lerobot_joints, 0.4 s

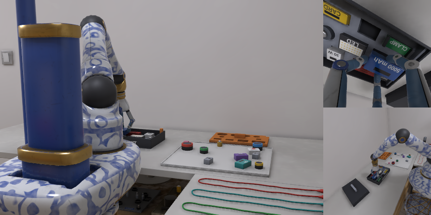R joints -35 45 -22 91 18 41 -78, 570 172 59, 11 -2 -99, 9 100 -1, 50, tips 0 -32 146, 29 17 147, -29 17 146. Torso joints 526. Base. Camera -862 -522 401, 93 32 -15, 33 -94 -1
{"j1.pos": -35.4, "j2.pos": 44.8, "j3.pos": -22.0, "j4.pos": 91.5, "j5.pos": 18.2, "j6.pos": 41.4, "j7.pos": -78.0, "grip.pos": 35, "thumb_x.pos": 0.0, "thumb_y.pos": -32.1, "thumb_z.pos": 146.4, "index_x.pos": 28.6, "index_y.pos": 16.6, "index_z.pos": 146.8, "middle_x.pos": -28.6, "middle_y.pos": 17.0, "middle_z.pos": 146.4, "t1.pos": 526.3, "forward.pos": 0.0, "left.pos": 0.0, "turn_left.pos": 0.0}

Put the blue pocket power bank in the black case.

{"j1.pos": -34.6, "j2.pos": 45.7, "j3.pos": -20.4, "j4.pos": 91.0, "j5.pos": 17.8, "j6.pos": 40.0, "j7.pos": -80.8, "grip.pos": 25, "thumb_x.pos": 0.0, "thumb_y.pos": -25.2, "thumb_z.pos": 144.6, "index_x.pos": 16.8, "index_y.pos": 11.2, "index_z.pos": 142.8, "middle_x.pos": -18.0, "middle_y.pos": 12.2, "middle_z.pos": 143.4, "t1.pos": 526.8, "forward.pos": 0.2, "left.pos": -0.2, "turn_left.pos": 0.0}
